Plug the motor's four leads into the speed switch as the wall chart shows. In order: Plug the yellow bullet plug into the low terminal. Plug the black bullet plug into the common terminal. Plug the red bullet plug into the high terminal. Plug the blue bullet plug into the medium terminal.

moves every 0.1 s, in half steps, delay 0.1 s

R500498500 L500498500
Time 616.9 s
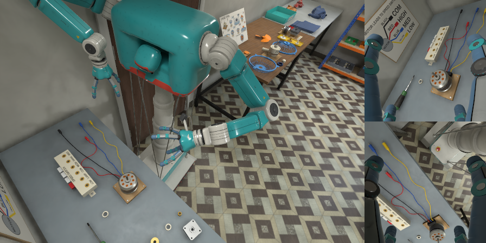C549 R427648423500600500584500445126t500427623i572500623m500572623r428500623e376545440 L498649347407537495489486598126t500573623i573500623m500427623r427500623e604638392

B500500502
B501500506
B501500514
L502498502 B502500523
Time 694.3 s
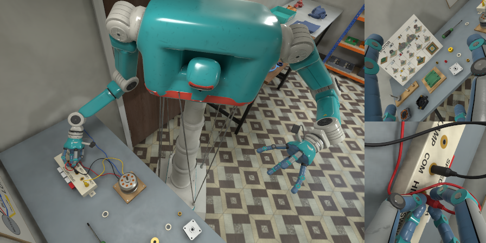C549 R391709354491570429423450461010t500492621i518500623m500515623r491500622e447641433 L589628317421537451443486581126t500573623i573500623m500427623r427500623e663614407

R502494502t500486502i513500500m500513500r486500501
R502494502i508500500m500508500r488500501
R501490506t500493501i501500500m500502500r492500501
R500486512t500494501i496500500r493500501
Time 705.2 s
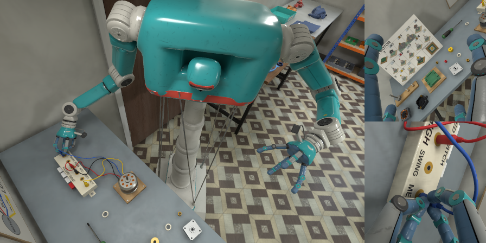C549 R376707368483570430420449469001t500498620i513500621m500513621r494500622e442638437 L589628317421537451443486581126t500573623i573500623m500427623r427500623e663614407

R500512500
R502518500
R502522500
R500522498
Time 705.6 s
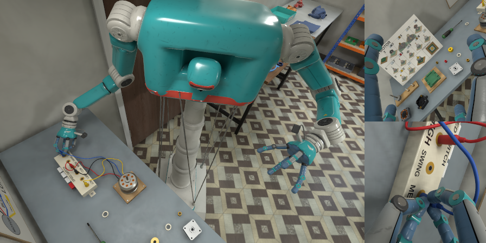C549 R376709368483570430420449469001t500498620i513500621m500513621r494500622e442638437 L589628317421537451443486581126t500573623i573500623m500427623r427500623e663614407

R500518500
hold
R500516500
R500512500
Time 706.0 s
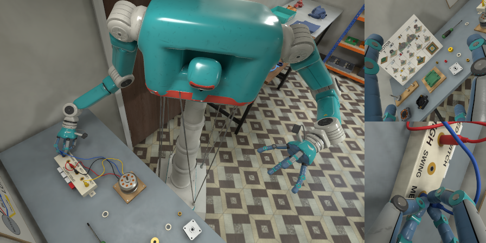C549 R376709368483569430420449469001t500498620i513500621m500513621r494500622e441638436 L589628317421537451443486581126t500573623i573500623m500427623r427500623e663614407

R500506500
R500502500
R500498500
R500496500
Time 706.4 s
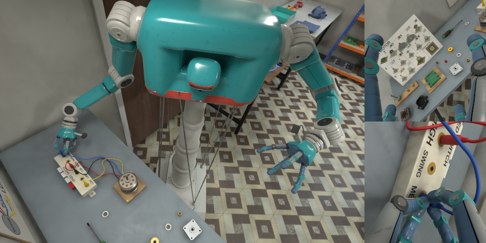C549 R376709368483570430420450469001t500498620i513500621m500513621r494500622e442638437 L589628317421537451443486581126t500573623i573500623m500427623r427500623e663614407

Rt500522481i467500471m500466470r535500464
Rt500517487i473500480m500472479r530500474
Rt500516488m500473480r529500475
hold
Rt500513491i479500486m500478486r523500482
R500498500t500505497i492500496m500492496r509500495
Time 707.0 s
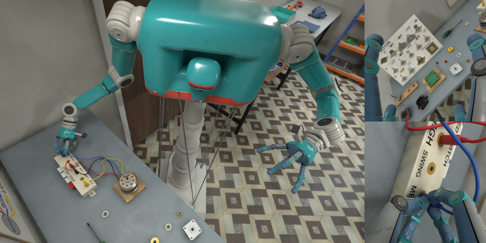C549 R376709368483570431419450469001t500498620i513500621m500513621r494500622e442638437 L589628317421537451443486581126t500573623i573500623m500427623r427500623e663614407

Rt500499500i501500500m500501500r499500500
R500500500t500498500i502500500m500502500r499500500
Rt500497500i502500500m500503500r498500499
R500498498t500497500i503500500m500503500r498500499
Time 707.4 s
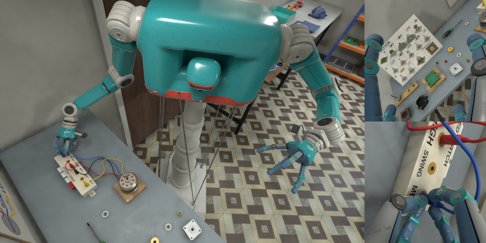C549 R376709368483570431419450469007t500495621i516500622m500515622r491500624e442638437 L589628317421537451443486581126t500573623i573500623m500427623r427500623e663614407

R500496498t500485501i513500500m500513500r487500499
R500494498t500484502i515500501m500515501r487500500
R500492502t500487502i510500501m500510501
R501488506i501500501m500501501r493500501
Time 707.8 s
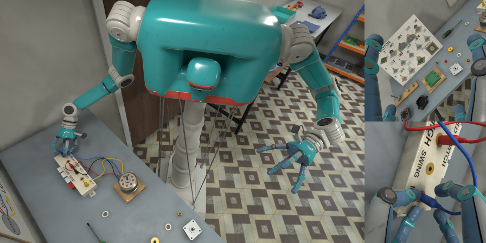C549 R376708368483570431419450469035t500480622i528500623m500528623r480500622e442638437 L589628317421537451443486581126t500573623i573500623m500427623r427500623e663614407

R504482513t500496501i495500501m500495501r495500501
R507472519t500498500i495500500m500495500r498500500
R510464526e522494528
R517454531
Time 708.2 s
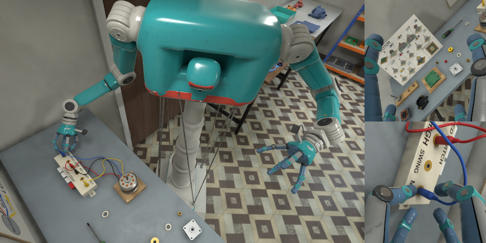C549 R377704371483570431419450469035t500476623i525500623m500525623r476500623e443637441 L589628317421537451443486581126t500573623i573500623m500427623r427500623e663614407

R524448535t500496500i504500500m500504500r496500500
R533444534500496500500t500487500i513500500m500513500r487500500
R541444532500490500500t500486500i514500500m500514500r486500500
R548448529498486500500
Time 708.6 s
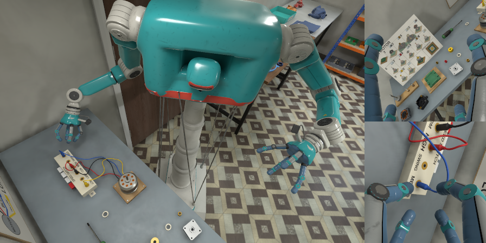C549 R384691379485570431420450466055t500465623i534500623m500533623r467500623e452633453 L589628317421537451443486581126t500573623i573500623m500427623r427500623e663614407

R554452526498482500500
R563458523498480500500
R565466521500480500500
R561476521500480500500
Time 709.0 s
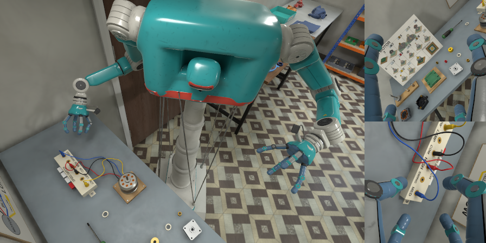C549 R398683385495570429426450456064t500461623i538500623m500538623r461500623e459627462 L589628317421537451443486581126t500573623i573500623m500427623r427500623e663614407

R551484519498482500500
R542492517498484500500
R530496515500488500500
R514496511500494500500
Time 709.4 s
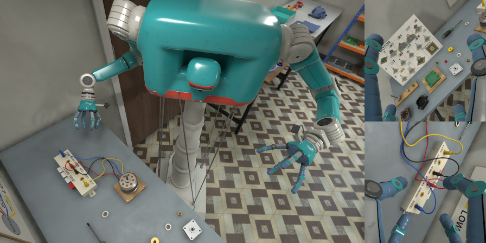C549 R407681388503570428431449448064t500461623i539500623m500538623r461500623e463624465 L589628317421537451443486581126t500573623i573500623m500427623r427500623e663614407

hold
R500498500
hold
hold
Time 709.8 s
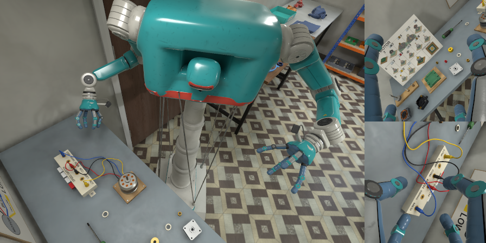C549 R408681389504570428432449447064t500461623i539500623m500538623r461500623e464623466 L589628317421537451443486581126t500573623i573500623m500427623r427500623e663614407

hold
hold
hold
hold
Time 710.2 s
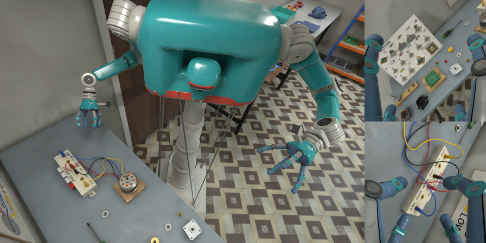C549 R408681389504570428432449447064t500461623i539500623m500538623r461500623e464623466 L589628317421537451443486581126t500573623i573500623m500427623r427500623e663614407

hold
hold
hold
hold
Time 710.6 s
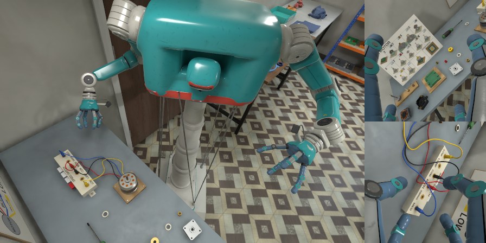C549 R408681389504570428432449447064t500461623i539500623m500538623r461500623e464623466 L589628317421537451443486581126t500573623i573500623m500427623r427500623e663614407

done
